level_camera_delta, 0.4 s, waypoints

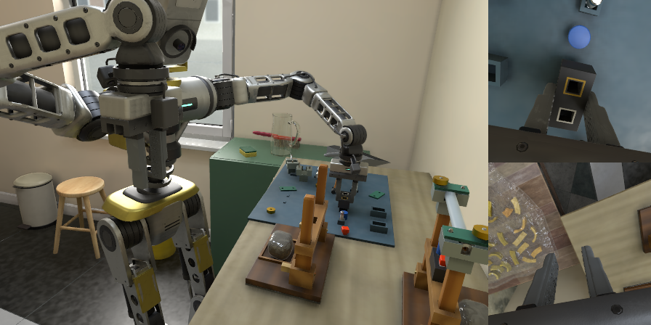R -133 191 463, 0 100 0, 44 0 90, 29. L 332 481 1004, 0 100 1, -94 0 33, 33. Base. Camera 532, 1 34 94, 100 -2 0

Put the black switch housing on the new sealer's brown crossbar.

R500500500 L504456478500500500468
